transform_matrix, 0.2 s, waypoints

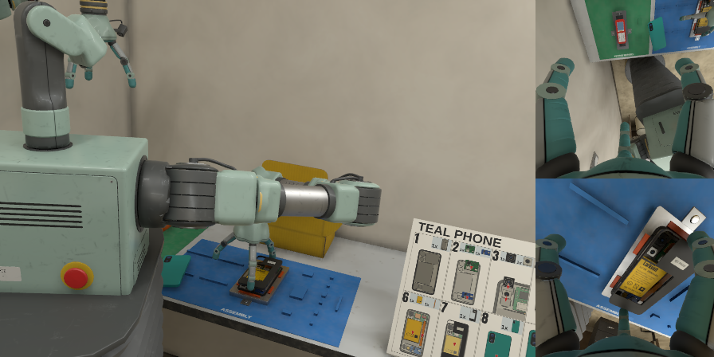R 398 -338 36, 3 6 -100, -40 -91 -7, 142, tips 0 -90 142, 82 45 140, -82 45 140. L 466 46 494, 0 0 -100, 0 -100 0, 142, tips 0 82 147, 71 -41 147, -71 -41 147. Base. Camera -669 -278 666, 94 -9 -33, -7 -100 7
right matrix: 0.915 -0.402 0.029 0.398 -0.403 -0.913 0.065 -0.338 0.000 -0.071 -0.997 0.036; gripper: 0.142; thumb: 0.000 -0.090 0.142; index: 0.082 0.045 0.140; middle: -0.082 0.045 0.140
left matrix: 1.000 0.001 -0.002 0.466 0.001 -1.000 0.002 0.046 -0.002 -0.002 -1.000 0.494; gripper: 0.142; thumb: 0.000 0.082 0.147; index: 0.071 -0.041 0.147; middle: -0.071 -0.041 0.147
base: 0.000 0.000 0.000

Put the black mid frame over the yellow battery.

right matrix: 0.915 -0.402 0.028 0.398 -0.402 -0.912 0.078 -0.337 -0.005 -0.083 -0.997 0.033; index: 0.074 0.043 0.144; middle: -0.075 0.044 0.143
left matrix: 1.000 0.001 -0.002 0.466 0.001 -1.000 0.001 0.046 -0.002 -0.001 -1.000 0.495
